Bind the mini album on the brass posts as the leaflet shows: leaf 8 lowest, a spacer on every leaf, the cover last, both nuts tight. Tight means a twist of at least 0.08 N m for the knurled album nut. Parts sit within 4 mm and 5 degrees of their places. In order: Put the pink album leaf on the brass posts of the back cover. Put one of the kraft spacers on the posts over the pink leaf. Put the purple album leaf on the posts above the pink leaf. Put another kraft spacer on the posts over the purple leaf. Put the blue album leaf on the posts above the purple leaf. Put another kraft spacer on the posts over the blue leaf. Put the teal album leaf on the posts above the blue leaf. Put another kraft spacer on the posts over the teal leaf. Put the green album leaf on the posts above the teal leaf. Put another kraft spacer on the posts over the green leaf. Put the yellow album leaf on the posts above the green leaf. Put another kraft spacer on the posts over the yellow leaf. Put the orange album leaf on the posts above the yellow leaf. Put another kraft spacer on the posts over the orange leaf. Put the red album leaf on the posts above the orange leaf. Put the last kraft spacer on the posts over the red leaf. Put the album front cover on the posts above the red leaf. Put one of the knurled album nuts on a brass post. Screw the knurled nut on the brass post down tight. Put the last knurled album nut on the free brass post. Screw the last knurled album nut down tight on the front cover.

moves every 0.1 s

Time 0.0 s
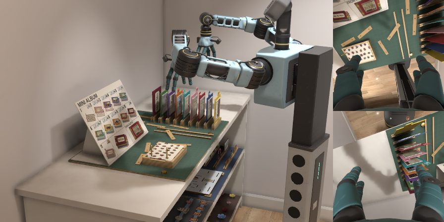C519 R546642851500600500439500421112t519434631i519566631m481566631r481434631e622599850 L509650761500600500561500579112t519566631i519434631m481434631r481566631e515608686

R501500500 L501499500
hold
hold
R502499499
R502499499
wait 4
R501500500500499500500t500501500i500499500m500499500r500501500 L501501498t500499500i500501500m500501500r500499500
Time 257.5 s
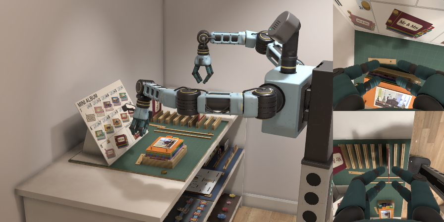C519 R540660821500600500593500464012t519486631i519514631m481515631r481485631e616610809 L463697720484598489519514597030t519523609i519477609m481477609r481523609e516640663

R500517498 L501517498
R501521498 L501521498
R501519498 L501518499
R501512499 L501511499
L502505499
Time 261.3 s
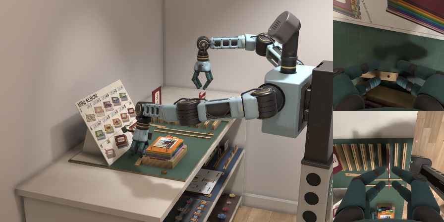C519 R540668821500600500593500464012t519486631i519514631m481515631r481485631e616612810 L462721714484598489518514597030t519523609i519477609m481477609r481524609e517650661

L496500476
L496500476
L497500476
L497500476
L497500476r500499500
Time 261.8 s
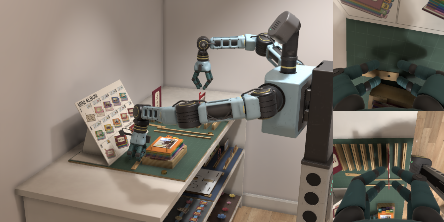C519 R540668821500600500593500464012t519486631i519514631m481515631r481485631e616612810 L460720705484598489518514597030t519523609i519477609m481477609r481524609e515650652

L497500477
L497498480500501500500t500496500i500505500m500504500r500495500
L499487488500505500500t500499499i500503499m500502499r500497499
L500474497500510499500t500497499i500505498m500505498r500495498
L501463501500516498500t500497499i500504498m500505498r500496498
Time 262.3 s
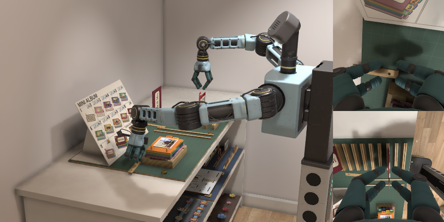C519 R540668821500600500593500464012t519486631i519514631m481515631r481485631e616612810 L458717698484598490523514596024t519521608i519480608m481480608r481520609e515648645

L500458500499520497500t500498501i500501501m500502501r500498501
L498464496499522497500t500499500i500501500m500501500r500498500
L497474492499523496500t500501501i500499501m500499501r500501501
L495485489499524496500t500500501m500499501
L494492487499524496500r500501501
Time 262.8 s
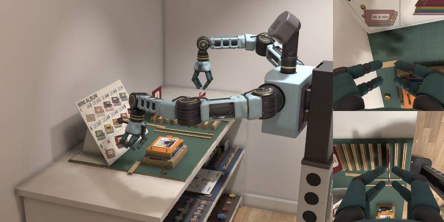C519 R540668821500600500593500464012t519486631i519514631m481515631r481485631e616612810 L457704696485599493553513584021t519519609i519482608m481482608r481518609e515643642

L495495487500524497500i500500501
L498497486500523497500
L502499486500523497500
L506500486499523497500
L510501486499524497500
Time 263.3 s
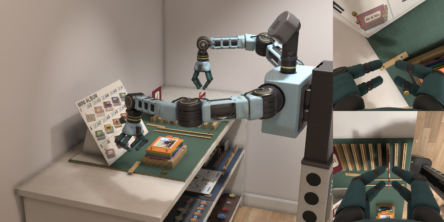C519 R540668821500600500593500464012t519486631i519514631m481515631r481485631e616612810 L456703691489599498579511560021t519519609i519482609m481481609r481519609e516642637

L512502486499524497500
L514502487499524496500
L515502487499523496500
L515502487500523496500
L514503488500523496500
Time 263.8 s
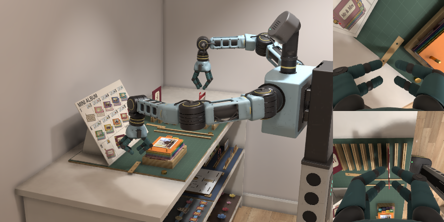C519 R540668821500600500593500464012t519486631i519514631m481515631r481485631e616612810 L462704685493600499595507529021t519519609i519482609m481481609r481519609e518642629

L510504491500524496500
L505505495499524496500
L499506500499524497500
L493508505499523497500
L492510506500519497500
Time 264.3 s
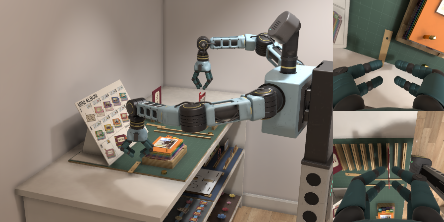C519 R540668821500600500593500464012t519486631i519514631m481515631r481485631e616612810 L463707684498600500600502494021t519519609i519482609m481481609r481519609e518644629

L493511506500514498500
L496508503500509499500
hold
hold
hold
